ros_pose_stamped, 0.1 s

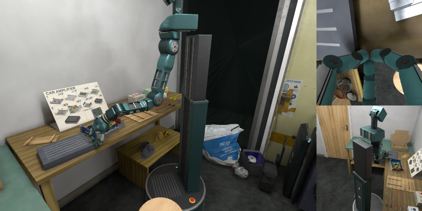R 563 181 872, 34 4 -94, -94 7 -33, 5, tips 0 -10 153, 10 6 153, -10 6 153. Base. Camera 389 1072 1422, -20 -91 -35, -98 22 0
pose: {position: {x: 0.5631, y: 0.1807, z: 0.8720}, orientation: {x: -0.675, y: 0.717, z: -0.103, w: 0.138}}
gripper: {position: 0.0053}
thumb: {thumb_x: 0.0000, thumb_y: -0.0102, thumb_z: 0.1528}
index: {index_x: 0.0100, index_y: 0.0058, index_z: 0.1528}
middle: {middle_x: -0.0096, middle_y: 0.0055, middle_z: 0.1526}
base: {forward: 0.0000, left: 0.0000, turn_left: 0.000}

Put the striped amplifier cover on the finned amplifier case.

pose: {position: {x: 0.5693, y: 0.1933, z: 0.8720}, orientation: {x: -0.662, y: 0.729, z: -0.105, w: 0.136}}
gripper: {position: 0.0067}
thumb: {thumb_x: 0.0000, thumb_y: -0.0128, thumb_z: 0.1540}
index: {index_x: 0.0101, index_y: 0.0054, index_z: 0.1528}
middle: {middle_x: -0.0097, middle_y: 0.0052, middle_z: 0.1526}
